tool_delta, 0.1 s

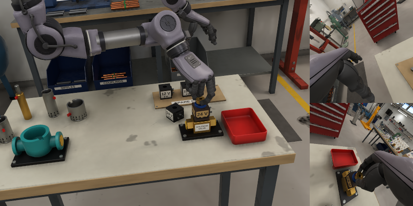R 93 467 746, 0 100 0, 75 0 -66, 17, tips 15 31 124, 22 65 125, 5 62 125, -11 40 59, -27 38 54. L 138 455 1118, 0 100 0, -95 0 -30, 96, tips 15 12 123, 26 -105 124, 5 -106 125, -16 -106 122, -40 -102 103. Camera 589, -4 54 84, 100 8 0

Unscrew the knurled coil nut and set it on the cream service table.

R501499500500500446485t501514496i499491498m500493497r500501499l500501499 L499500500500500500500
